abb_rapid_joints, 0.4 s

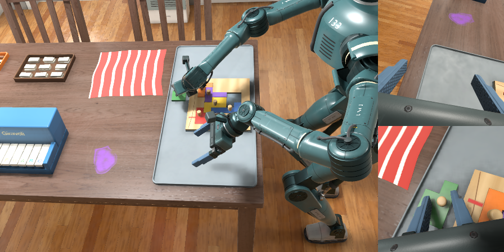R joints 74 -10 -95 39 -138 91 111, 614 -60 33, 36 -55 -75, -83 -56 1, 33. L joints 104 74 -119 123 -144 51 74, 515 325 149, 75 4 -66, 3 -100 -2, 110. Torso joints 327. Base. Camera 393 1077 1073, 12 -67 -74, -99 -9 -8
T_ROB_R: MoveAbsJ [73.6,-9.6,-95.2,39.3,-137.5,90.5,111.2], vmax, fine, tool0;
T_ROB_R: g_MoveTo 33.2;
T_ROB_L: MoveAbsJ [103.6,73.7,-118.8,122.6,-144.1,51.4,73.9], vmax, fine, tool0;
T_ROB_L: g_MoveTo 109.6;
Set_torso [326.9];
Set_base [0.0,0.0,0.0];

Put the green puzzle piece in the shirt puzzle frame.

T_ROB_R: MoveAbsJ [73.4,-9.3,-95.3,39.3,-137.7,90.1,111.3], vmax, fine, tool0;
Set_base [0.0,-0.1,0.0];
